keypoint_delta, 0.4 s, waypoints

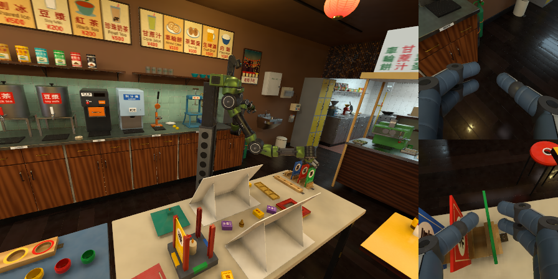R 820 537 1189, 71 64 28, 41 -6 -91, 22, tips 0 -20 146, 12 19 147, -12 19 147. L 540 312 2142, 26 56 79, 95 0 -31, 20, tips 0 19 145, 12 -18 147, -12 -18 146. Base. Camera 722, 2 31 95, 100 -7 0

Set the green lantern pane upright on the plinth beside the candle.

R504530502509498482494500516t500510500i500490500m500490500 L500500500t500500500i500500500m500500501 B500500500
